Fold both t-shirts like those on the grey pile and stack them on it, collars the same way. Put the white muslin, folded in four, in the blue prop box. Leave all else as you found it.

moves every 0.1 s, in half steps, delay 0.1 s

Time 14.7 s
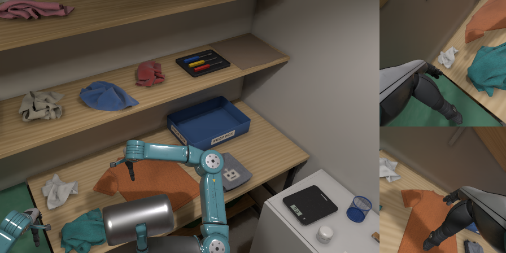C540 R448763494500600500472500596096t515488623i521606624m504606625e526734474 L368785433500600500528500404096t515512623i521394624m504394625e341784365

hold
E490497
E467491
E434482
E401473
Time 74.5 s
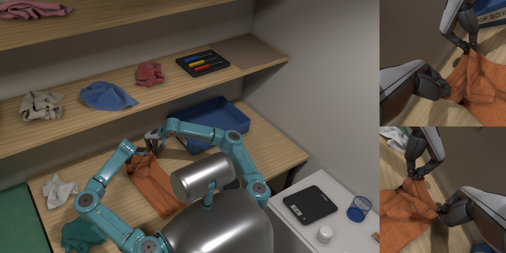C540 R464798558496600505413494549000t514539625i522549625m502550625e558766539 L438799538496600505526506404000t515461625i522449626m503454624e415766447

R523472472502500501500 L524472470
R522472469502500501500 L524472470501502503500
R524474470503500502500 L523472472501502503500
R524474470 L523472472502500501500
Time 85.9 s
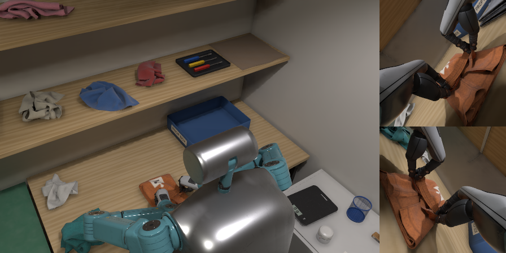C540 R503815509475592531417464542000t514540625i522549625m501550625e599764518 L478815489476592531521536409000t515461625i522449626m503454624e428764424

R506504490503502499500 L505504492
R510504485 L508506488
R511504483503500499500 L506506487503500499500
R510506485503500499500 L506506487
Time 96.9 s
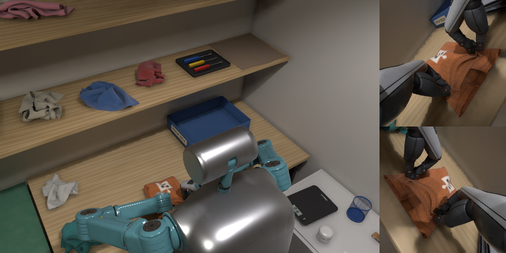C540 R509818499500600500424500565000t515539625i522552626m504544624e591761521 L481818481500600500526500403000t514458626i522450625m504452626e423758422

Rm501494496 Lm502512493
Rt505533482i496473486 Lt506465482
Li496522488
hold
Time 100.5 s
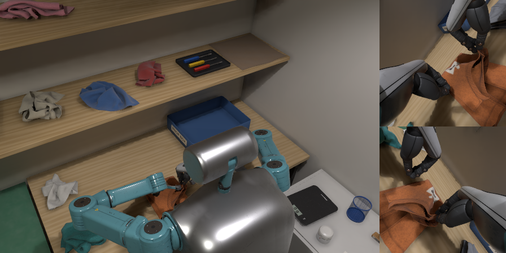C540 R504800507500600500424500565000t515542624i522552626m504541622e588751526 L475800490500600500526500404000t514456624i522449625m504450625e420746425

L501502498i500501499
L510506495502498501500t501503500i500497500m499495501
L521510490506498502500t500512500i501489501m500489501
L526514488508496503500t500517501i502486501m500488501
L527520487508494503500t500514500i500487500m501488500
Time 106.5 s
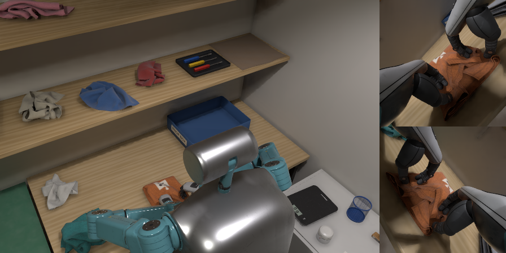C540 R510820499489599509422486560029t515524624i521568625m504568625e596764519 L486820482494599514540515409020t515471624i521437625m504436625e430765427

R505500496t500504500i500496500m500495500 L502500494t500496500i500504500m500505500
R506500494i500496500m500495500e501496503 L502500494t500496500i500504500m500505500
R506500494t500503500i500496500m500495500 L503502495t500496500i500504500m500505500
R505500496t500504500i500495500m500495500 L503502495t500496500i500505500m500506500
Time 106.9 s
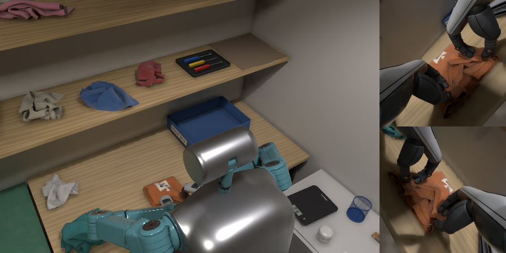C540 R511820498489599509422486560020t515528624i521564625m504563625e596764519 L486820481494599514540515409009t515466624i521443625m504441626e430765426

R505502496i500495500m500495500 L504500493t500496500i500504500m500506500
R505502496t500504500i500495500m500495500 Lt500495500i500505500m500506499
R505500496t500504500i500495500m500495500 L502502497t500495500i500505500m500507499
R505500496t500504500i500495500m500494500 Lt500495500i500505499m500506499
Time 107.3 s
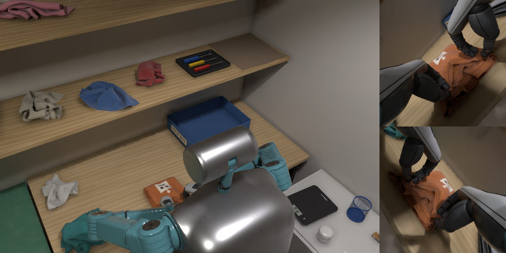C540 R512820497489599509422486560010t515533624i521558626m504557626e597764519 L486820480494599514540515409000t516462625i521448626m504447626e430766426

R505500496t500504500i500494500m500494500 Lt499494500i500505499m501506500
R504502498t500504500i500494499m500494499 Lt499493499m501505499
Rt500505500i500493499m500494499 Lt500492499m501502499
Rt500505500i500493499 Lt501485494i499508497m500507496
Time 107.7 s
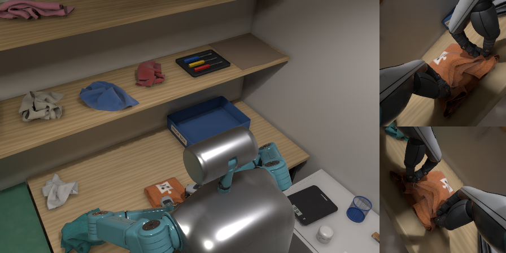C540 R513820496489599509422486560001t515536625i521553626m504551626e598764518 L487820480494599514540515409000t515461626i521451625m504450627e430766426

Rt500506500 Lt502472488i498516493m501511494
Rt500506499 Lt504459480i497525487m502516492
Rt501520493i499487495m500493497
R500500500t503531485i497478490m501488494
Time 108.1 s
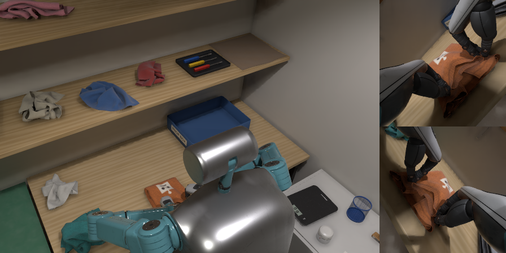C540 R513820496489599509422486561000t515537626i522551626m504549626e598764518 L487820480494599514540515409000t514459626i521453624m503450627e430766426

Rt504537481i496474487m501486493 Lm503515491
Rt505537481i495476487m502487493
hold
Ri496476487
R500498500 L497500501
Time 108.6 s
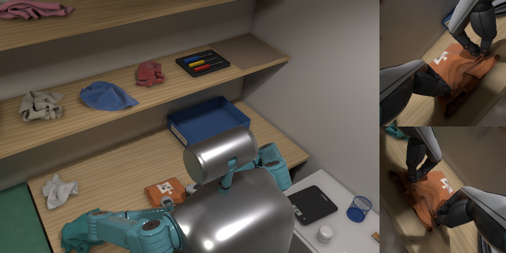C540 R513820496489599509422486560000t515539625i522549625m504547626e598764518 L487820480494599514540515409000t514458626i521454624m503450627e431766426

R499490502 L497492501497500501500
R498484503498500499500 L496484502496500500500
R497480505497500498500 L496478507497500498500
R496476507496500495500 L495476508495502497500t506461480
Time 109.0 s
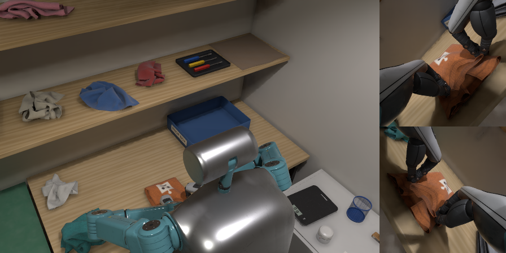C540 R512818497489599508422487561000t515539625i522549625m504547626e598763519 L486818480495599512540513409000t514458626i521453624m503450627e430765427

R493474507496500495500 L495476508494504498500
R492474509496500495500 L492476509494504498500e489474510
R491478511496500495500 L491476511494504498500
R490478512496500495500 L492478512494504498500
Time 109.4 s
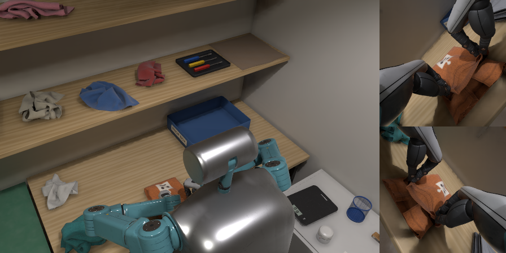C540 R511812498493600505421491561000t515539625i522549625m504547626e596760521 L485813481496600508538508408000t514458625i521453624m503450627e428761428

R491480511498500496500e488478511 L492480512495504497500
R493486507498500496500 L492486509
L495492504
R499498502 L499498502
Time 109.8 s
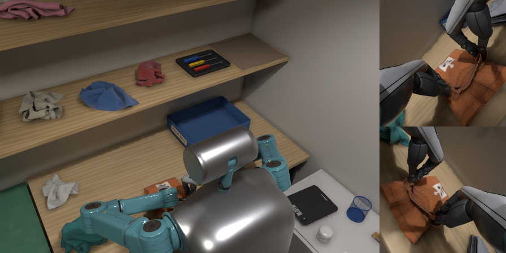C540 R510809500496600503421495561000t515539625i522549625m504547626e594756523 L483809483498600505536505407000t514458625i521453624m503450627e426757428

hold
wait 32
R501502498 L501502498
R503508492506500502500 L503508492502504504500
R506514487511500505500 L506512487507506507500
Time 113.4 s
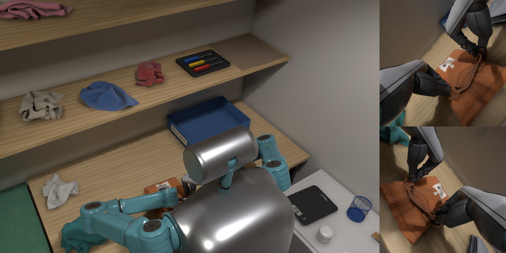C540 R510809500496600503421495561000t515539625i522549625m504547626e593756523 L483809484498600505536505407000t514457625i521453625m503450627e426757428

R507520481513498506500 L506516483511506509500
R508522479513498506500 L510522480511508509500
R508524479511496505500 L510524480509508508500
R509524482508494503500 L507524481506508506500
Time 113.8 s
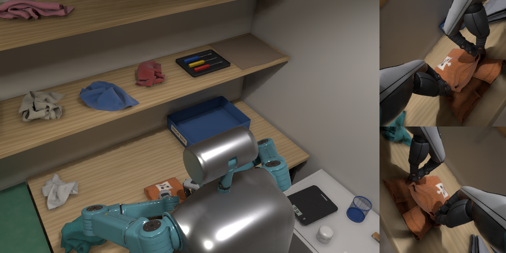C540 R511812497492599512421486560000t515539625i522549625m504547626e593761521 L485812480492599512530513406000t514457625i521453625m503450627e427760427

R509522487506494502500 L507522485504506505500
R508520488506496502500 L505520489505504503500
R504512493 L503514492503504502500
R502506497500498500500
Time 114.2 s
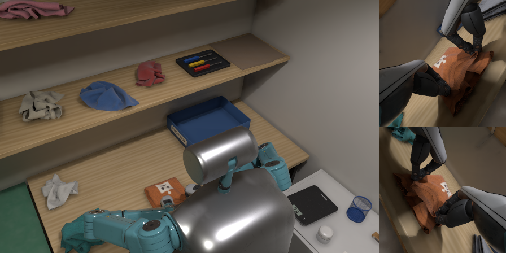C540 R513817494489598517419482556000t515539625i522549625m504547626e594765518 L486817477489598516526518405000t513454624i521453625m503454625e428763425

L500500500
hold
Ri496476487 Lt507466482i496523487m502510493
R500500500497500498500t504526488i497485492m501495495 L501500498497502498500t505477489i498514493m501504496
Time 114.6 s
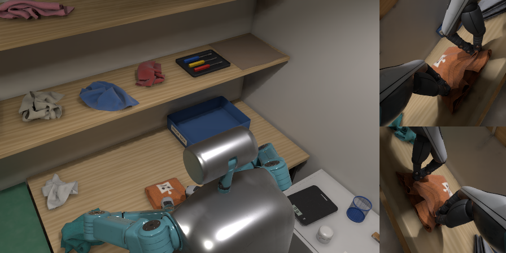C540 R513818493489598517418482555000t515539625i522549625m504547626e595765518 L486818477489598517524519405000t513454624i521452625m503454625e428764425

R503500499495498497500t502506497i499502499m500510500 L502500497493504496500t503500498i500495500m501491500e493486503
R504500498493496496500t500491499i500514500m500514500 L500500496493506496500t502515500i500489500m500484501
R505500496493496496500t500487500i499517501m500514500 L502500494490506496500t502515501i500486501m500488501
R505500496492496495500t500486501i498514500m500511500 L502500494490506496500t501515501i500488501m500489501
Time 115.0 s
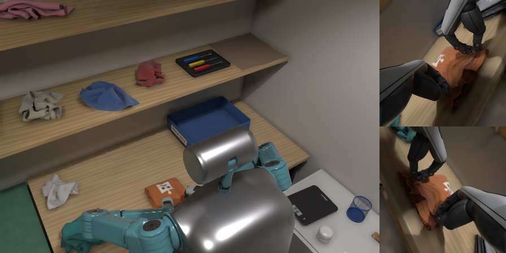C540 R513818493491599513417486554006t515537624i522558625m504558625e595764519 L487818476492599513522514403002t515461624i522444625m504443625e426762425

R505500496492496495500t500494501i499505500m500506500 L502500494493506496500i499493500
R507500497493496496500t500499500m500502500 L503500492493508496500
R508500495494496494500 L502500489493508496500
R509500494493496496500i500499500 L502500489493508496500
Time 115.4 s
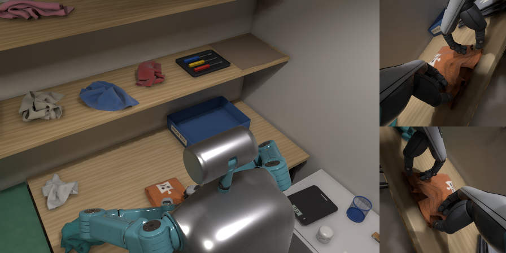C540 R515818492495600507415492552024t515528624i521566626m504566625e597762520 L487818474495600507517508402021t515471625i521434626m504435626e425760424

R509500494495498497500e503488507 L500500488493508496500
R510500495495498497500 L499500490495508497500
R512500493493496496500 L500502488495508497500
R512500493493496496500 L501502487492508497500
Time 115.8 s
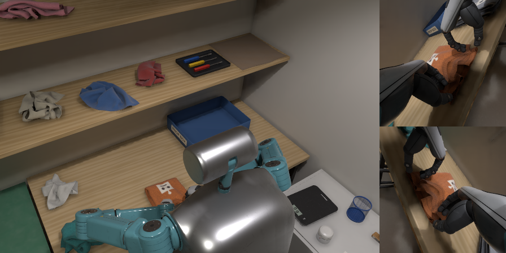C540 R517818491498600503414496551023t515528624i521566626m504566625e597760521 L487818472498600503511503401022t515472625i521434626m504435626e422758422

R512500493495496497500 L500500486492508497500
R508500495497498498500 L499500490
hold
hold
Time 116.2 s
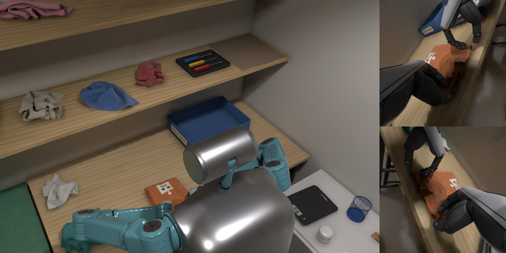C540 R519818489500600500413500549023t515528624i521566626m504566625e599758521 L487818469500600500507500400022t515472625i521434626m504435626e421756420

hold
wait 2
R501482506500496500500 L494482501500504500500
R503464514500492500500 L486462503501508498500
R503456521501488498500 L478452505503510499500e475454487
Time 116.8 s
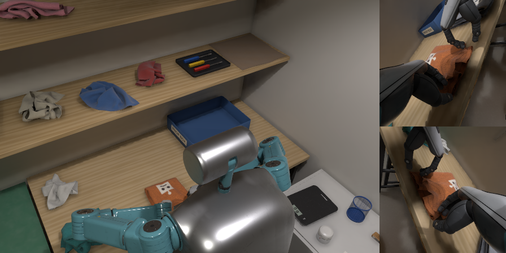C540 R519815490500600500412500547023t515528624i521566626m504566625e600757521 L487816469500600500505500400022t515472625i521434626m504435626e420755420

R503454525501486498500 L472454506502508501500e475450484
R502454534500486500500 L465454511500506500500
R501454543500484500500 L458454514
R498458551500484500500 L451458514498502499500
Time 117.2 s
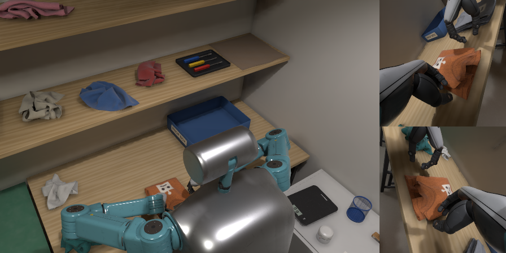C540 R520806496500600500407500538023t515528624i521566626m504566625e605748524 L480806471500600501500501400022t515472625i521434626m504435626e415745416

R495462556500484500500 L446460518500504500500
R493468560500486500500 L442466520
R493472560500486500500 L442472520500502500500
R494478558500486500500 L443480518500502500500
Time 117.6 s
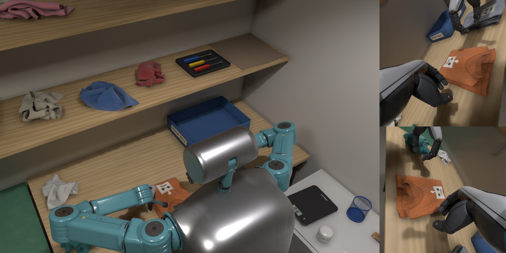C540 R519798509500600501404500527023t515528624i521566626m504566625e611738524 L468798475500600500498500400022t515472625i521434626m504435626e410736407

R493484552500490500500 L449484517500502500500
R494492532500494500500 L469492511
R498496511
Re499492502
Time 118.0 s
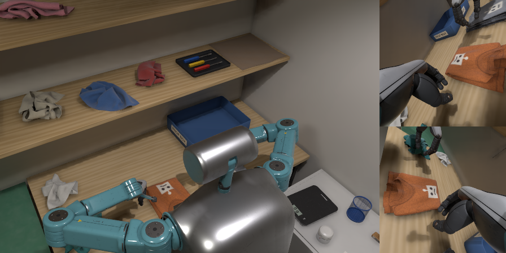C540 R517795517500600500402500520023t515528624i521566626m504566625e612734524 L460795478500600500497500400022t515472625i521434626m504435626e409732401

Le499494502
hold
hold
hold
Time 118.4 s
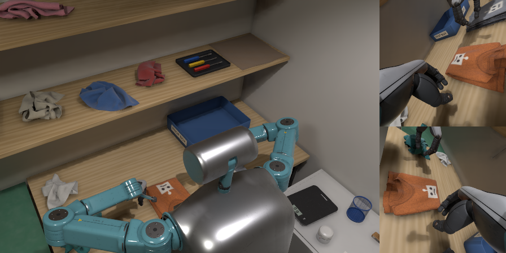C540 R518795517500600500402500520023t515528624i521566626m504566625e612733524 L460795478500600500497500400022t515472625i521434626m504435626e409731402

hold
R495502497500494500500t500494500i500506500m500506500 L498498503
R487502494500488500500t500489500i500511500m500511500 L495498504
R484500492500486500500t500484500i500516500m500516500 L494496506
R484500492500484500500t500483500i500517500m500517500 L492496505
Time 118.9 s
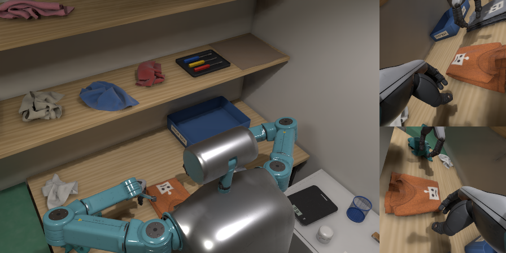C540 R516795516500600501401500515039t515520624i521574626m504574625e611733525 L459795478500600500497500400022t515472625i521434626m504435626e409731402

R484502492500482500500t500482500i500517500m500517500 L492496505500498500500
R484504492500482500500t500482500i500517500m500517500 L492498505
R482504491498480499500t500482499i500516499m500517500 L492498505
R480504490498478499500t500487498i500511498m500513499 L491496506500498500500
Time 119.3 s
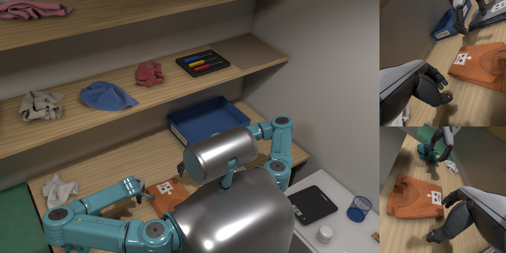C540 R512796514500600501400500502085t515497625i521597626m504597626e607732526 L458794479500600500498500400022t515472625i521434626m504435626e408730402

R479506489499478502500m500507500 L488496507
R480506490499478502500 L490496505
R481506488500478500500i500504499 L490498505499498502500
R479506489500476500500 L488498507
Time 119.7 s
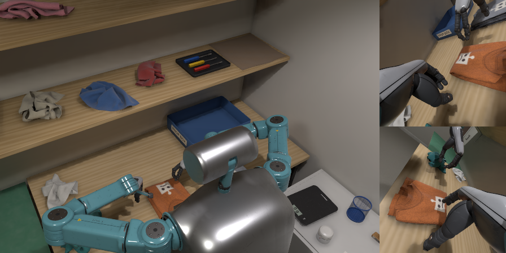C540 R508797512500600500401500485096t515488623i521601626m504606626e602732527 L456793480500600500499500400022t515472625i521434626m504435626e408729401

R479508489500476500500 L487498509500498500500
R480508487500476500500 L486496508
R481508488500476500500 L487496506500498500500
R480508487500474500500e469502504 L486498508
